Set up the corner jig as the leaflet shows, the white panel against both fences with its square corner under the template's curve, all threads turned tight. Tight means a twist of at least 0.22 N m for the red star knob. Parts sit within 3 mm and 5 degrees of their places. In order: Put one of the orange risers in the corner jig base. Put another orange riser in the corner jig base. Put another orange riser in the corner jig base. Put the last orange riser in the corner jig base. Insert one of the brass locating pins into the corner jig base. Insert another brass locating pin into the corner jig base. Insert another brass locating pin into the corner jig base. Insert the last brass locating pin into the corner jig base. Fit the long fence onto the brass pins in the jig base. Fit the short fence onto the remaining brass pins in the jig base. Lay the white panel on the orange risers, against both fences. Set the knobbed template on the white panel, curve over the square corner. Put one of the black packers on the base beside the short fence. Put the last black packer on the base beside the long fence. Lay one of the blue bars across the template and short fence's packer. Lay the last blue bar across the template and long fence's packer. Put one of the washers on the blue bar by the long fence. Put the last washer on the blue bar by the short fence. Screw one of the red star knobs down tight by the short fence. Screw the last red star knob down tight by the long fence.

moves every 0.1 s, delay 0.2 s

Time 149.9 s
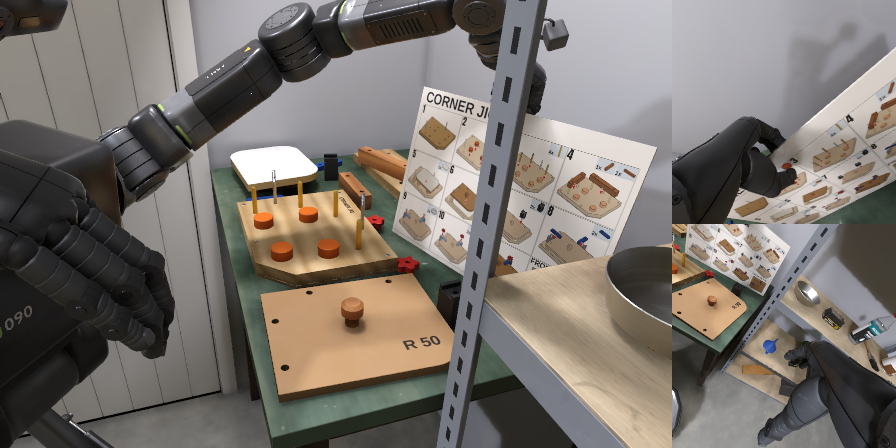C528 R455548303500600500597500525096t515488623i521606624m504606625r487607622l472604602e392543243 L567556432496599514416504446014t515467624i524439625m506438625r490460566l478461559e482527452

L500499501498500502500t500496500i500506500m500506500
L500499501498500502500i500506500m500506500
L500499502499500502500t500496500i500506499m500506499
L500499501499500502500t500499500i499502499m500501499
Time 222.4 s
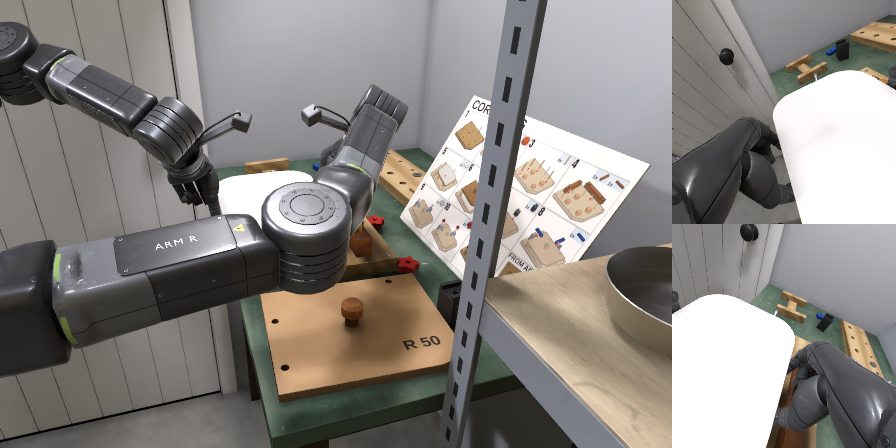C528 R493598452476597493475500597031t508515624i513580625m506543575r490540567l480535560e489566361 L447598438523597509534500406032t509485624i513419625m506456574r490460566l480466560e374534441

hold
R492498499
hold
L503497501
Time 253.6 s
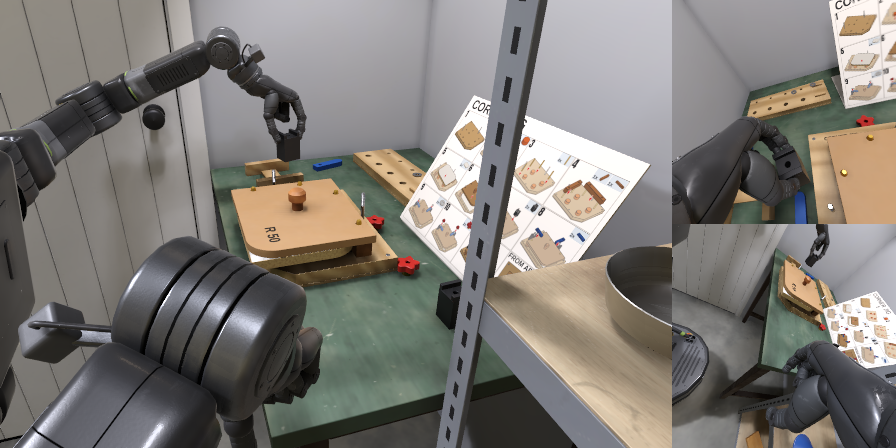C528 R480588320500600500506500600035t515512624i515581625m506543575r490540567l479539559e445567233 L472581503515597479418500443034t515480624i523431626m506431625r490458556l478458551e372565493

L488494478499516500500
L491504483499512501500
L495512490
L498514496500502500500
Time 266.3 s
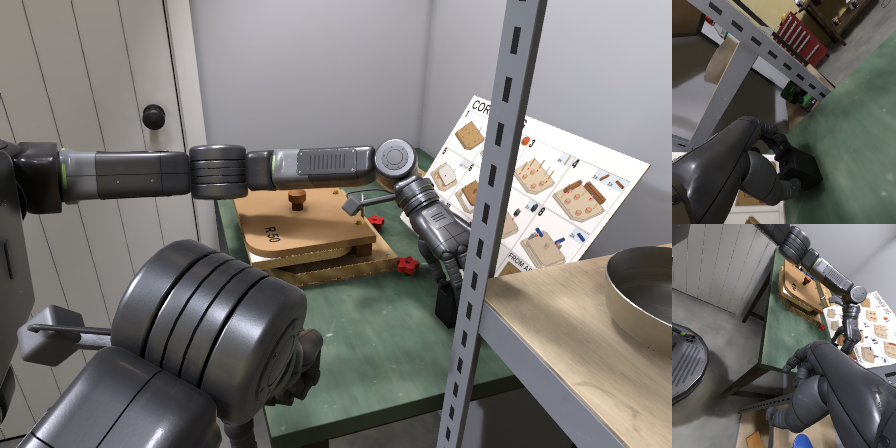C528 R480588319500600500506500600035t515512624i515581625m506543575r490540567l479539559e445566233 L544611398533593485467526591039t515482625i524428626m506427626r490460566l478461560e448578440

Lt502475494i499510497m499511497r500500497
Lt502473493i498512497m500512496r500500497l501500497
Li498513497m500512496r500500497l501500497
Lt502474493r500500497
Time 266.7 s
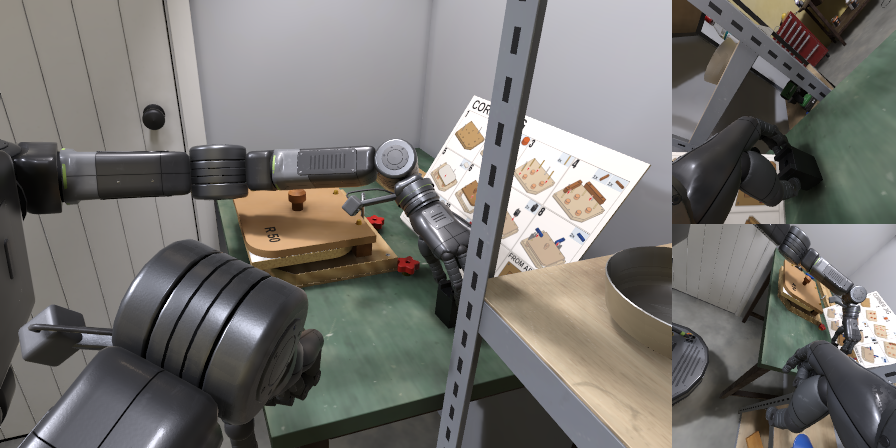C528 R480588319500600500506500600035t515512624i515581625m506543575r490540567l479539559e445566233 L544611398532593485467526591036t515481624i524430625m506429625r490460564l479460558e448578440

Lr500500497l500500498
Li499513497r500500497l500500498
hold
L498497501m499512496r500499498l500499498
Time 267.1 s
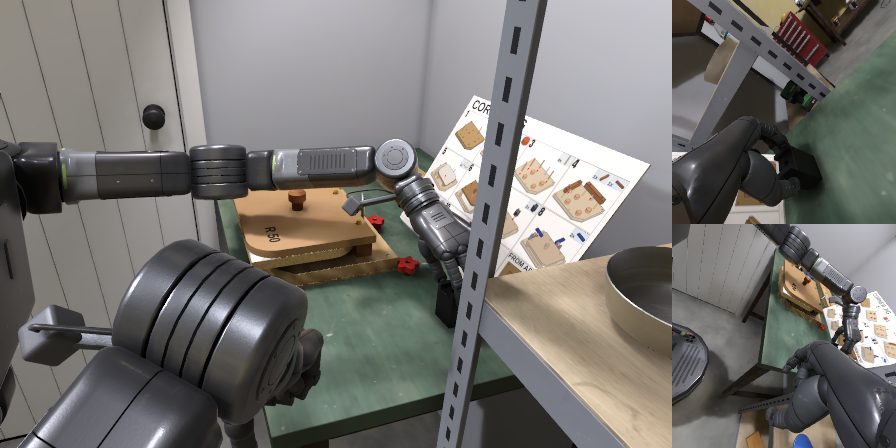C528 R480588319500600500506500600035t515512624i515581625m506543575r490540567l479539559e445566233 L544611398532593485467526591035t515480624i523430625m506429625r490460560l479460555e448578440

L498488502
L496478505
L490474516r499499499l500499498
L483475528500501500500
L478475539
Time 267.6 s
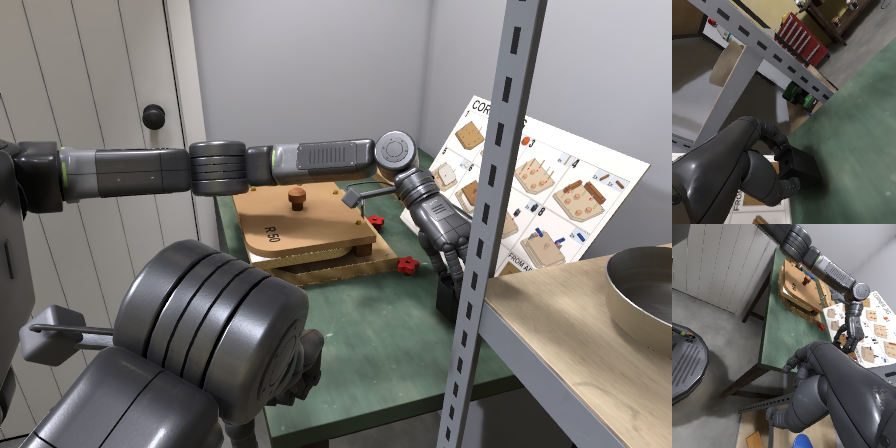C528 R480588319500600500506500600035t515512624i515581625m506543575r490540567l479539559e445566233 L544606399533593485467526591035t515480624i524430625m506429625r490459558l479460552e448576441

L475476543499501500500r500498499e481493533
L474478545500502500500e480492531
L474478545e481492527
L474477544e481492524
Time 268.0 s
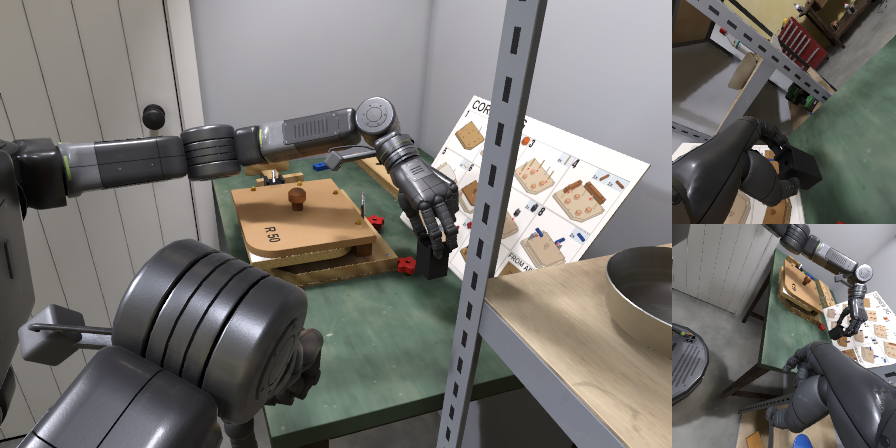C528 R480588319500600500506500600035t515512624i515581625m506543575r490540567l479539559e445566233 L536596414533593485468526591035t515480624i524430625m506429625r490458556l478459551e441573455

L474476544499501500500e482491521
L474477545e483491519
L475478544500502501500e485488514
L475477545
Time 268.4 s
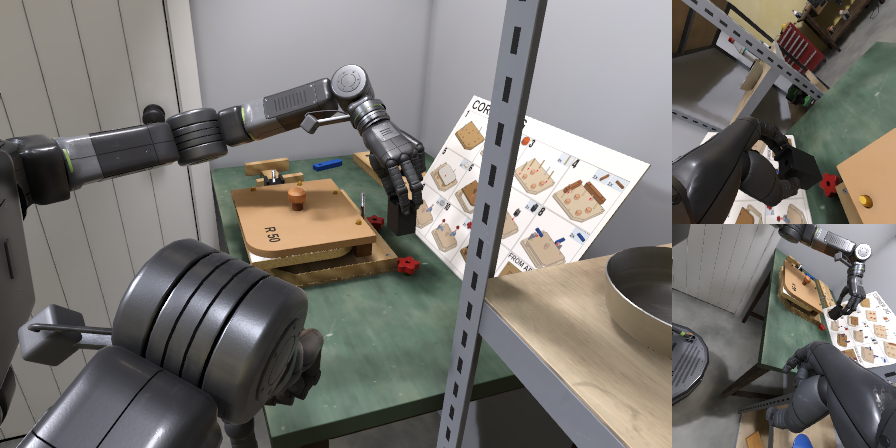C528 R480588319500600500506500600035t515512624i515581625m506543575r490540567l479539559e444566233 L526587434533593484469526592035t515480624i524430625m506429625r490457556l478459551e432570466

L475479543
L479489536500501500500
L483499528
L491509516
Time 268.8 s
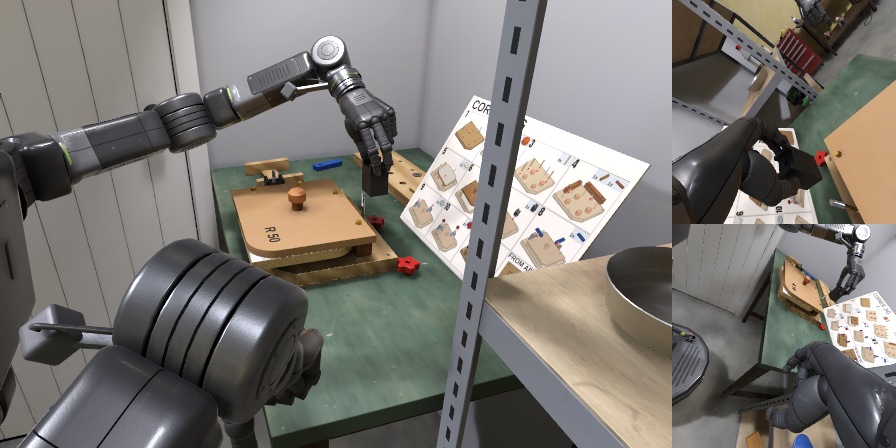C528 R480588319500600500506500600035t515512624i515581625m506543575r490540567l479539559e445566233 L515578453532593484471526592035t515480624i524430625m506429625r490457556l478459551e426565473

L496514506
L499510500
L499502499
hold
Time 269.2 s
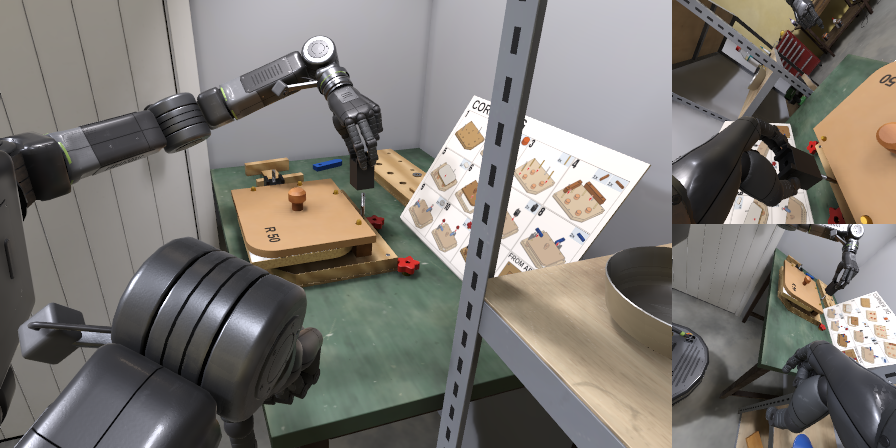C528 R480588320500600500506500600035t515512624i515581625m506543575r490540567l479539559e445566233 L511581461532593483472526592035t515480624i524430625m506429625r490457556l478459551e423567475

hold
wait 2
L499499499
hold
hold
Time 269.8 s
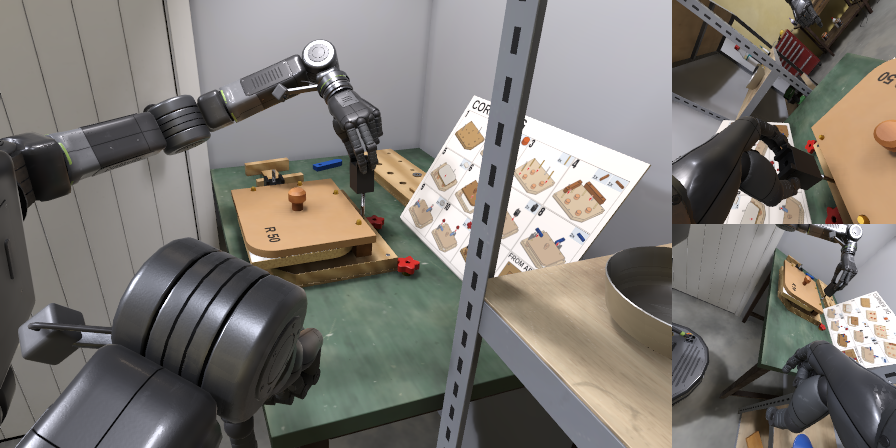C528 R480588320500600500506500600035t515512624i515581625m506543575r490540567l479539559e445566233 L511582461532593484472526592035t515480624i524430625m506429625r490457556l478459551e422568475

L499499500
hold
hold
Ll501501502
hold
Ll501502502
Ll501502502
hold
Ll501501502
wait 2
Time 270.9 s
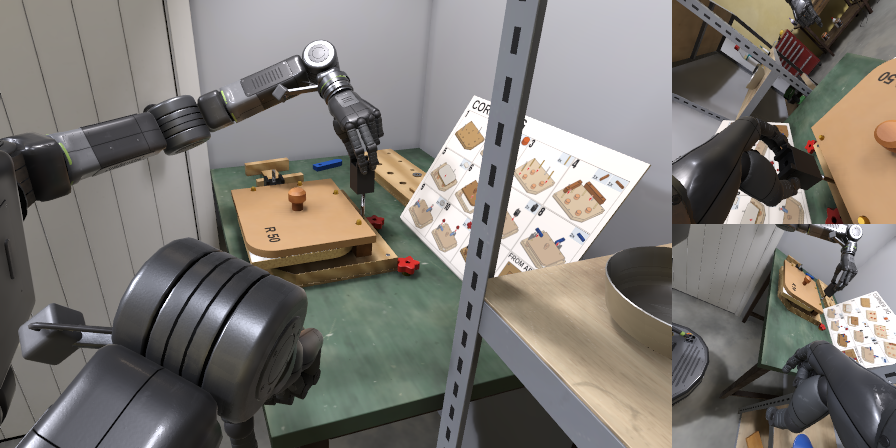C528 R480588320500600500506500600035t515512624i515581625m506543575r490540567l479539559e445566233 L511582460532593484472526592035t515480624i524430625m506429625r490457556l479462554e423568475

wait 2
L500498499501501501500
L501498498502501501500
L502499497503501501500
L501499498
hold
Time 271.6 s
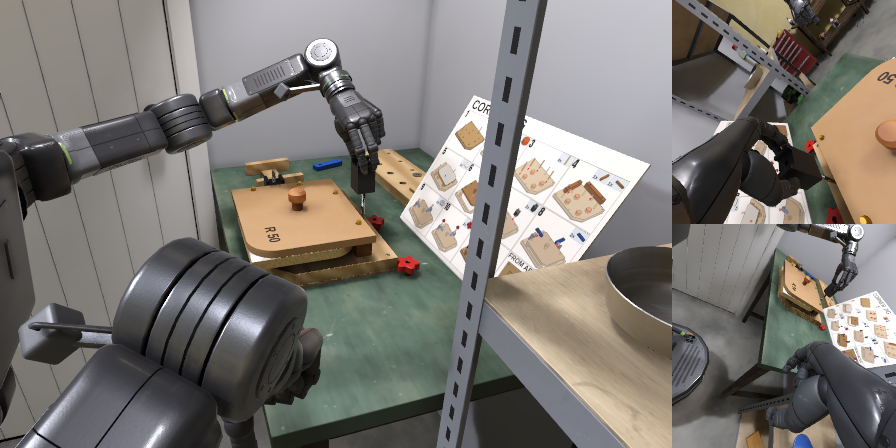C528 R480588320500600500506500600035t515512624i515581625m506543575r490540567l479539559e445566233 L512582460531594485472524593035t515480624i524430625m506429625r490457556l479462554e424567474

L499500500
L499502500
L499504500
L499504500
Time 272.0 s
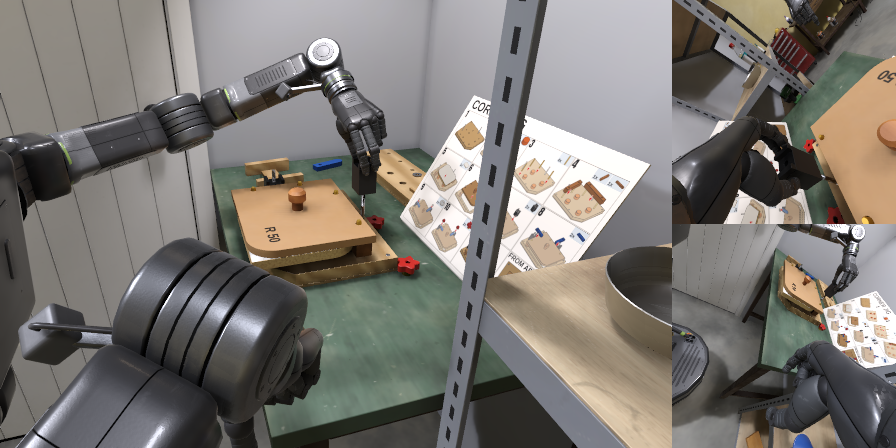C528 R480588319500600500506500600035t515512624i515581625m506543575r490540567l479539559e445566233 L512582459530594486472523593035t515480624i524430625m506429625r490457556l479462554e424566474

L498504500
L498504500
L499504500
L499504500
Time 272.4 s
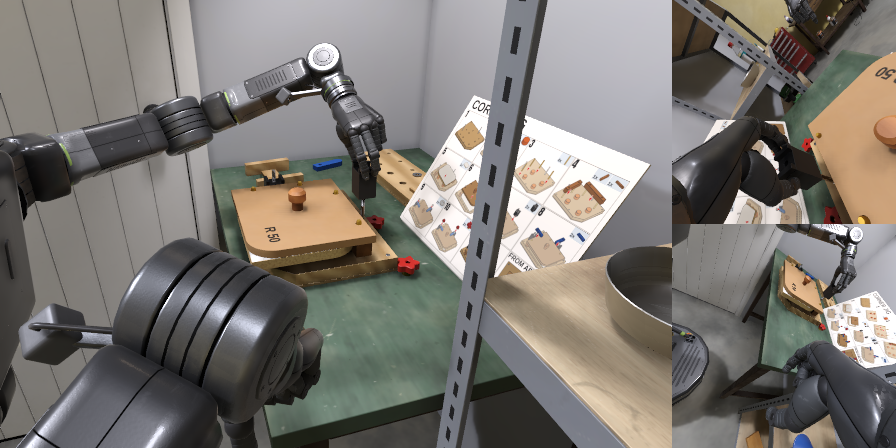C528 R480588319500600500506500600035t515512624i515581625m506543575r490540567l479539559e445566233 L512585459530594486472523593035t515480624i524430625m506429625r490457556l479462554e424568474

L499505500
L499504500
L499504500
L498504500
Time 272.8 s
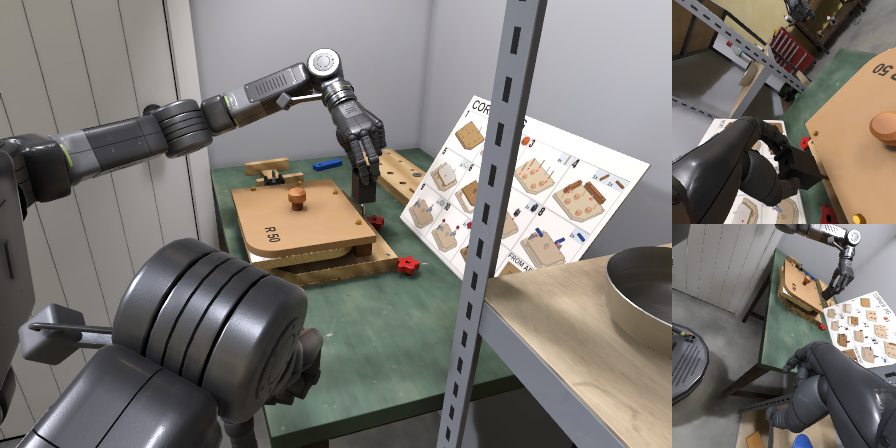C528 R480588319500600500506500600035t515512624i515581625m506543575r490540567l479539559e445566233 L512587460530594486472523593035t515480624i524430625m506429625r490457556l479462554e424569474

L498504500
L499504500
L499504500
L499504499
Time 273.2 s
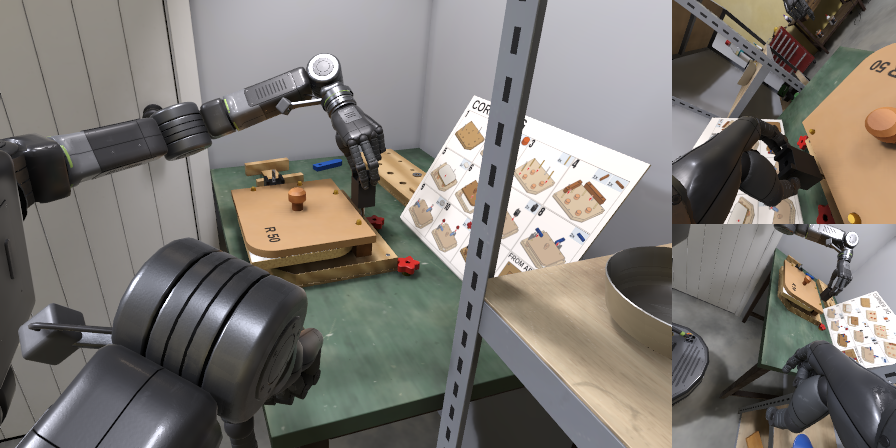C528 R480588319500600500506500600035t515512624i515581625m506543575r490540567l479539559e445566233 L512589460530594486472523593035t515480624i524430625m506429625r490457556l479462554e423571475

L499504500e499499501
L499504500
L499503500
L498504500
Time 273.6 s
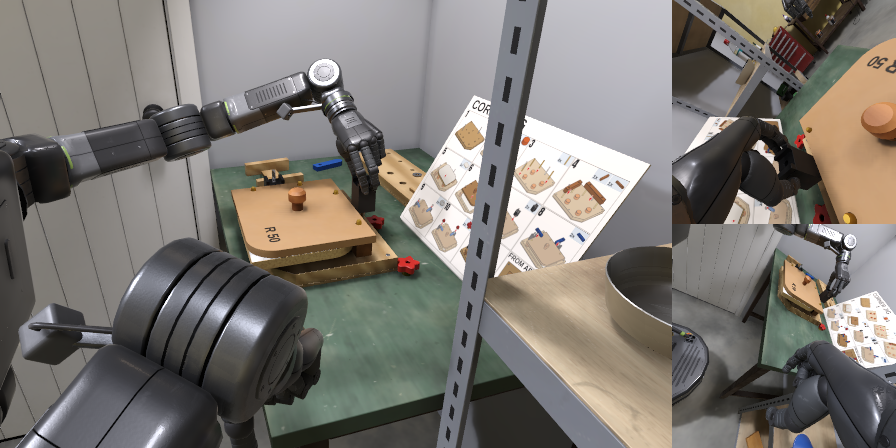C528 R480588319500600500506500600035t515512624i515581625m506543575r490540567l479539559e445566233 L512592460530594486472522593035t515480624i524430625m506429625r490457556l479462554e423571475

L499504500
L499504500
L499504500
L498504500
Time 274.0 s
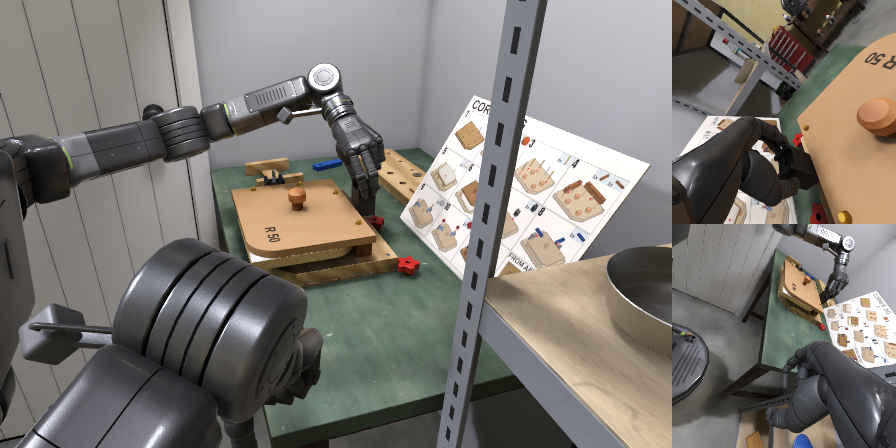C528 R480588320500600500506500600035t515512624i515581625m506543575r490540567l479539559e445566233 L512594459530594486472523593035t515480624i524430625m506429625r490457556l479462554e422572475

L498505500
L499504500
L499504500
L499504500
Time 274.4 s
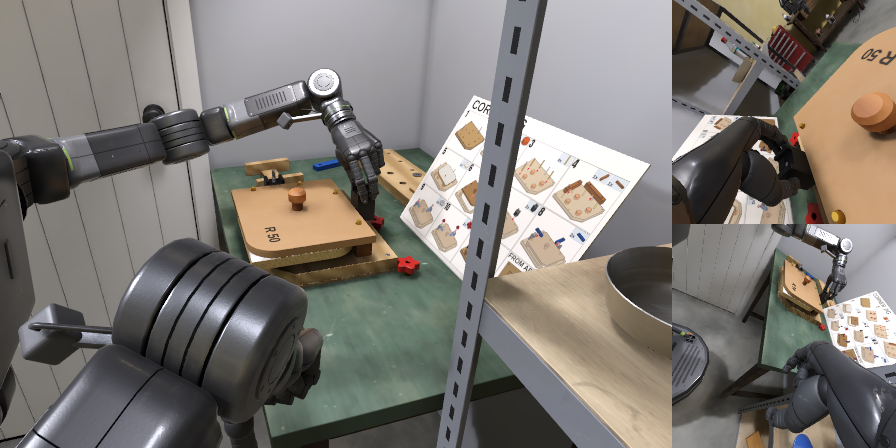C528 R480588319500600500506500600035t515512624i515581625m506543575r490540567l479539559e445566233 L512597460530594486472523593035t515480624i524430625m506429625r490457556l479462554e422574476

L499504500
L499504500
L499504499
L499504500
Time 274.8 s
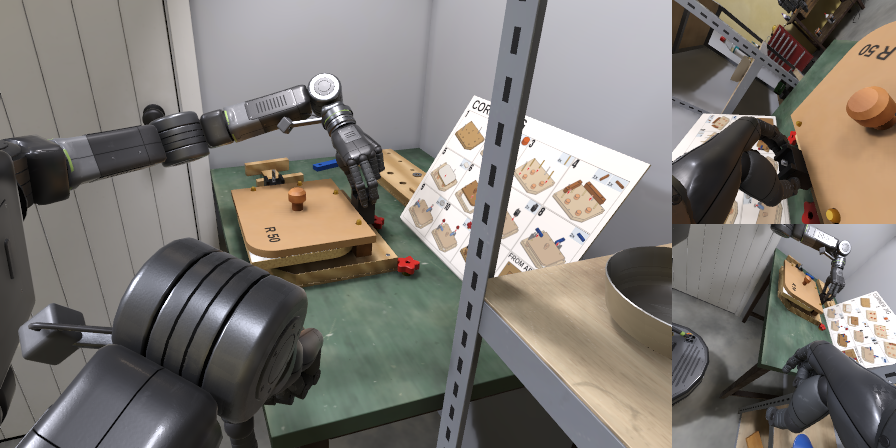C528 R480588319500600500506500600035t515512624i515581625m506543575r490540567l479539559e445566233 L512599460530594486472523593035t515480624i524430625m506429625r490457556l479462554e422575476

L499504500
L499504500
L499503500
L499504500
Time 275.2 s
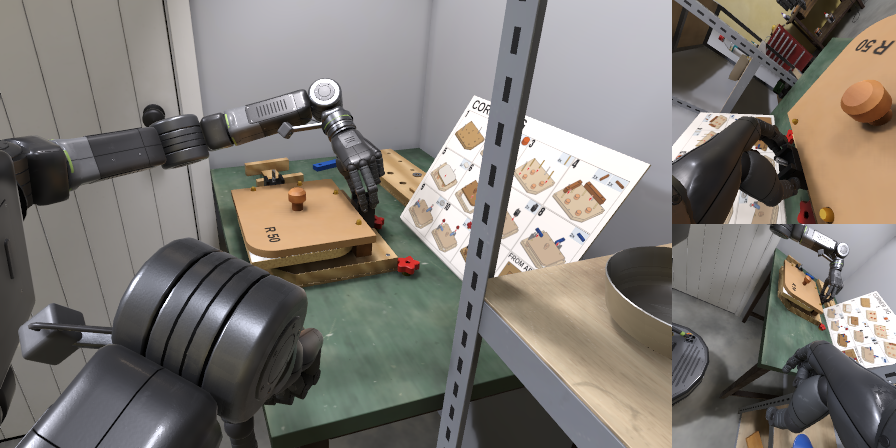C528 R480588319500600500506500600035t515512624i515581625m506543575r490540567l479539559e445566233 L512601460530594486472523593035t515480624i524430625m506429625r490457556l479462554e421576476

L499504500
L498504499
L499503499
L499502500
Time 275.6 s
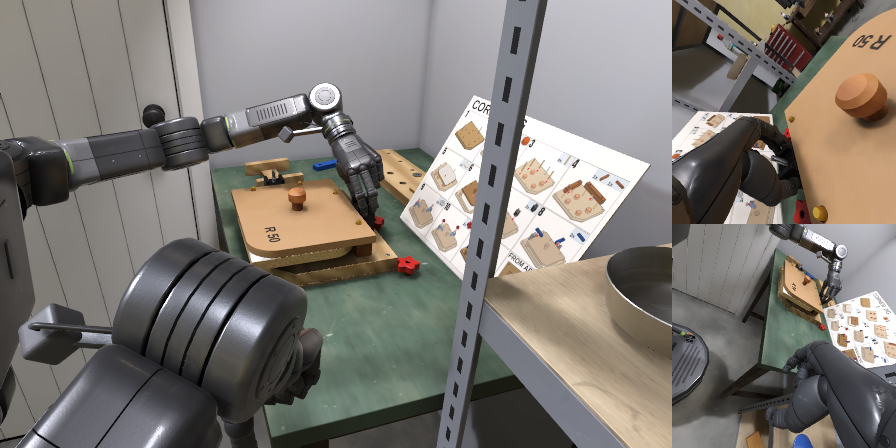C528 R480588320500600500506500600035t515512624i515581625m506543575r490540567l479539559e445566233 L512604460530594486472523593035t515480624i524430625m506429625r490457556l479462554e421577476

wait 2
L499501500t501487498i499507499m500506499
Lt499500500i500501500m500501500
L499500500t500501500i500499500m500499500
Lt500501500i500498500m500498500
Lt500501500i500498500m500498500
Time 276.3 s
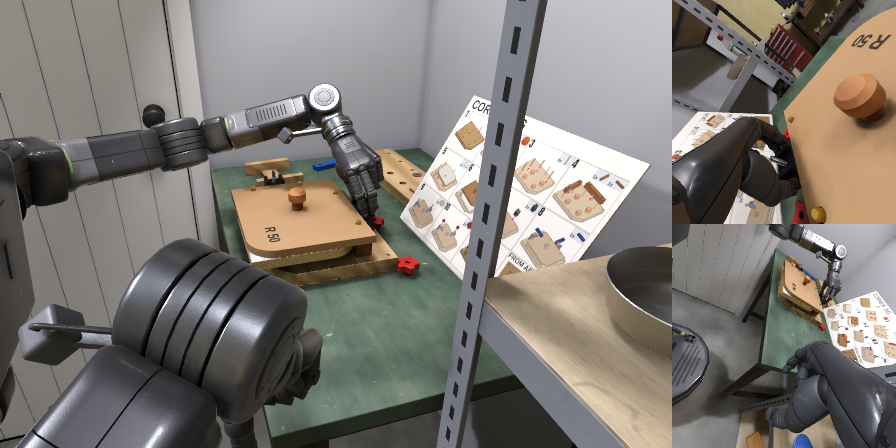C528 R480588319500600500506500600035t515512624i515581625m506543575r490540567l479539559e445566233 L512604459530594486472523593038t515482624i524429626m506428625r490457556l479462554e421578476

L499497501t500502500i500497500m500497500
L499486500t501508500i500491500m500492500r500502503l500500502
L499472500500500500500t500512500i500486500m500487500r500501503
L495460502500498501500t500515500i500483500m500484500r500502506
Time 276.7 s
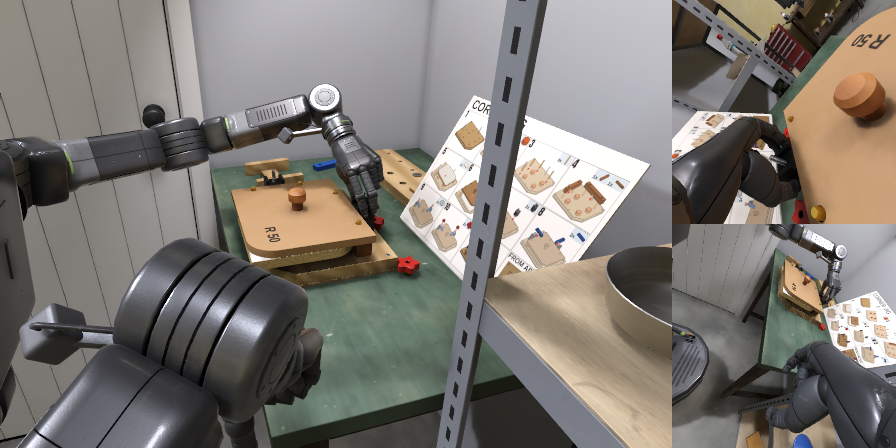C528 R480588320500600500506500600035t515512624i515581625m506543575r490540567l479539559e445566233 L512603460530594486472523593043t515484624i524426626m506425625r490457556l479462554e421578476

L491457506500494502500t500516500i500483500m500483500r500501505l500500502e494478505
L484467511499488503500t501515499i500484499m500482500r500500504e481485514
L479482516498484503500t500513499i500489499m500486500r500500502e471495519
L476494519498482504500i500494499r500500502l501499501
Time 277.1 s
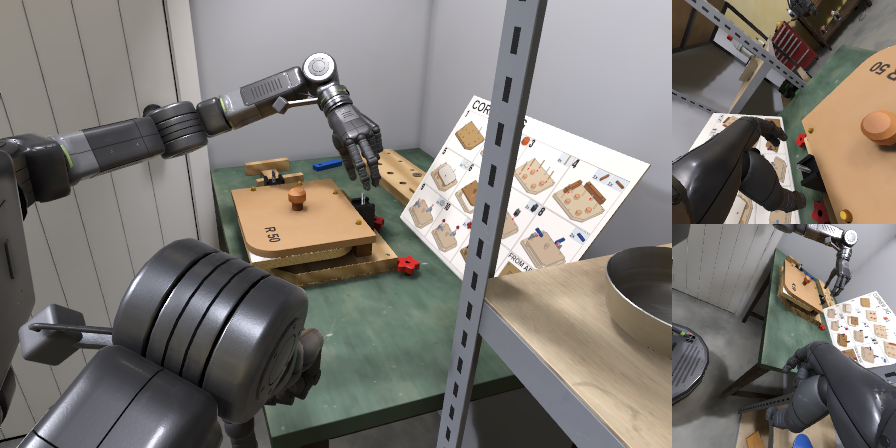C528 R480588319500600500506500600035t515512624i515581625m506543575r490540567l479539559e445566233 L510587461529595488466522592082t515502624i524404626m506405626r490459563l479462557e421571477

L476498518498482504500i500496499
L477501518498482504500r500500502l500499501
L477501518499482504500r500501501l500500501
L477501517499482504500l500500501
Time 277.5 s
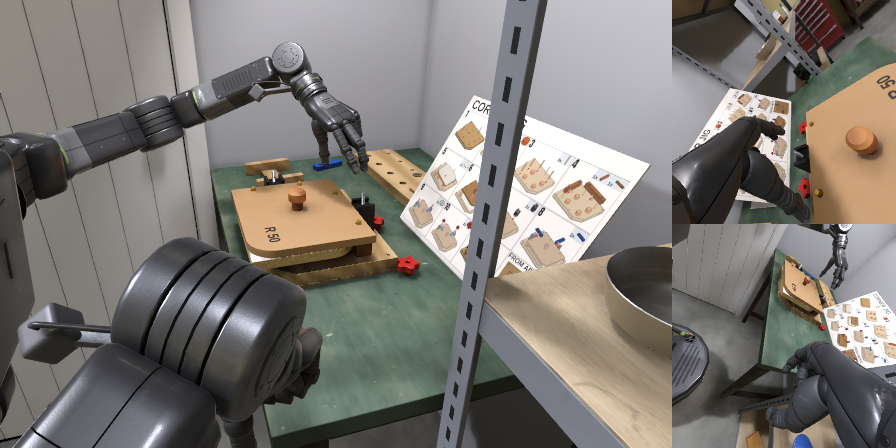C528 R480588320500600500506500600035t515512624i515581625m506543575r490540567l479539559e445566233 L500585469526596493442522578096t515512623i524394624m506394626r490459565l479461559e407570485

L477501517498482504500
L477501518498482504500
L477501518498482504500
L476501518498482504500
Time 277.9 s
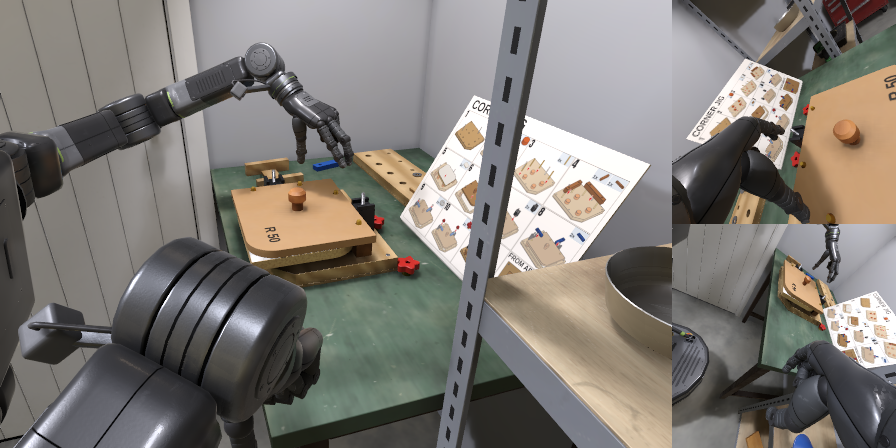C528 R480588320500600500506500600035t515512624i515581625m506543575r490540567l479539559e445566233 L491586478521598497422519559096t515512623i524394624m506394626r490460566l479461560e393570490

L477501518499482504500
L477501518499482504500
L477500517498482504500
L477500518498482505500
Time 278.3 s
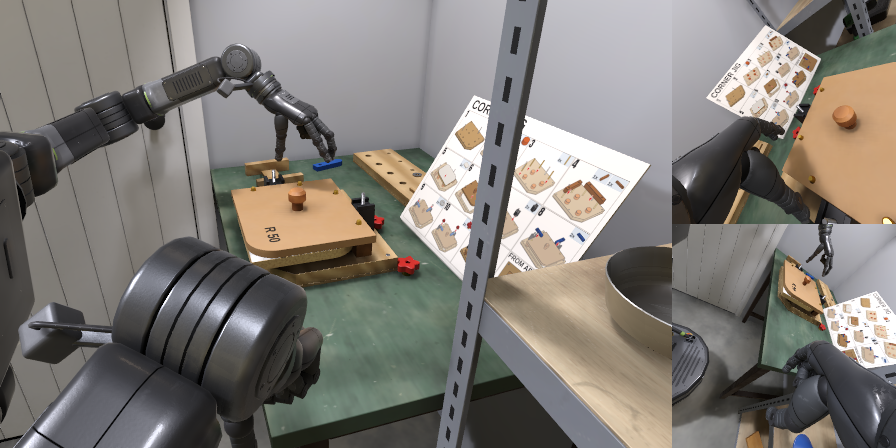C528 R480588320500600500506500600035t515512624i515581625m506543575r490540567l479539559e445566233 L481587486516599500408515535096t515512623i524394624m506394626r490460566l479461560e381570492

L477501518499482505500
L477503518499482504500
L477504518499482504500
L477508518498482504500
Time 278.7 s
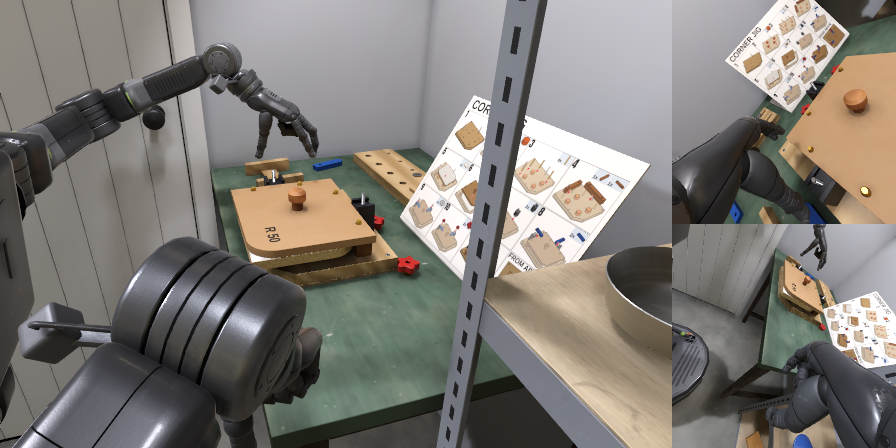C528 R480588320500600500506500600035t515512624i515581625m506543575r490540567l479539559e445566233 L471588494509600501401509508096t515512623i524394624m506394626r490460566l479461560e371569493

L478513518498482504500
L480523517499483504500
L482532515499486504500
L488537508499491503500
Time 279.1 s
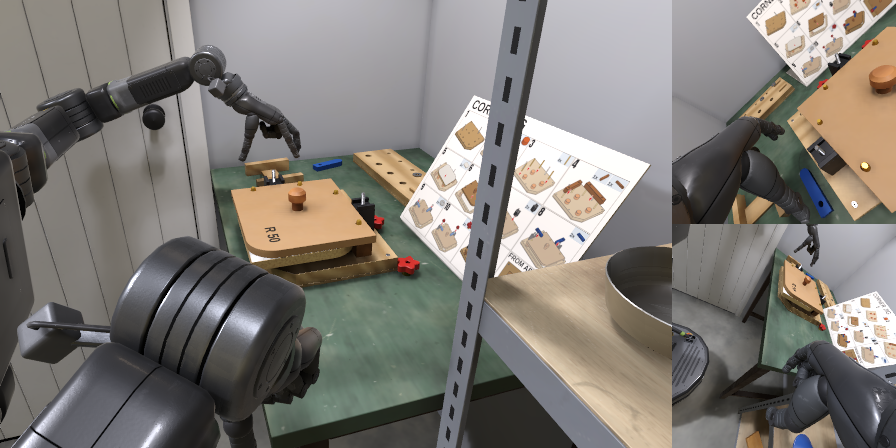C528 R480588320500600500506500600035t515512624i515581625m506543575r490540567l479539559e445566233 L461593502503600500402503481096t515512623i524394624m506394626r490460566l479461560e363568492

L495537503
L499529500
L500520500
L500510499
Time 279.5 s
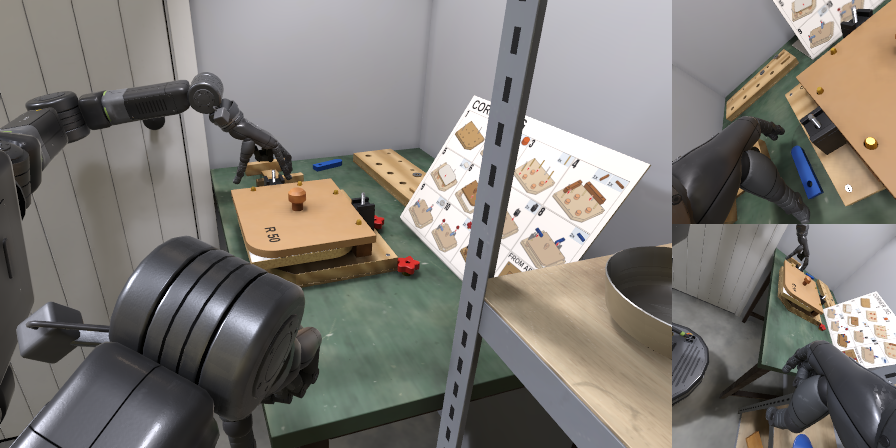C528 R480588320500600500506500600035t515512624i515581625m506543575r490540567l479539559e445566233 L457609506500600499405499470096t515512623i524394624m506394626r490460566l479461560e357569491

L500503499
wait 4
L501498499
hold
hold
